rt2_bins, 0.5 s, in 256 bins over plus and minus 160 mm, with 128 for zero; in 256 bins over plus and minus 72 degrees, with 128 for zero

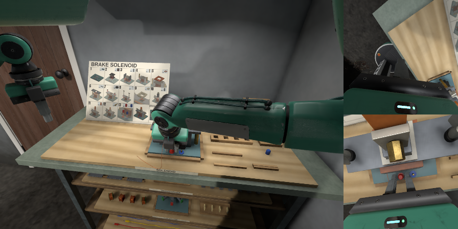R 367 -207 52, 34 -5 -94, -16 -99 0, 24. L 377 194 184, 1 -1 -100, 64 -77 1, 0. Base. Camera -66 -195 448, 86 -2 -50, -3 -100 0

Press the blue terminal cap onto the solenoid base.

0 128 127 165 128 128 128 200 128 128 128 128 128 128 255 128 128 128
